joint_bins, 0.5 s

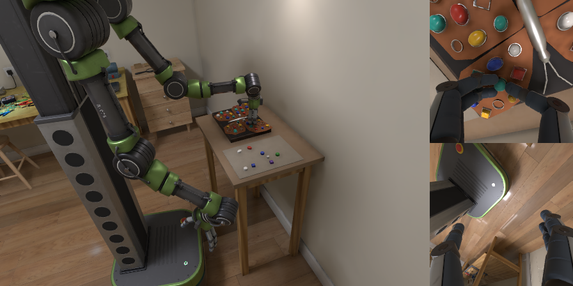R joints 17 0 57 15 -112 24, 257 -248 631, -29 8 -95, 73 -63 -28, 126, tips 0 -75 146, 12 74 147, -12 74 147. L joints -2 21 69 -30 -78 -109, 608 238 810, -5 -12 -99, 40 90 -14, 10, tips 0 14 129, 12 -13 131, -12 -13 131. Torso joints 675. Base. Camera 329 -868 1505, 5 81 -58, 99 -12 -9

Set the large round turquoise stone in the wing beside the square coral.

128 128 128 128 128 128 255 128 128 128 128 128 128 128 128 128 128 128 128 128 128 128 35 128 131 128 128 125 128 128 124 129 128 128 128 128
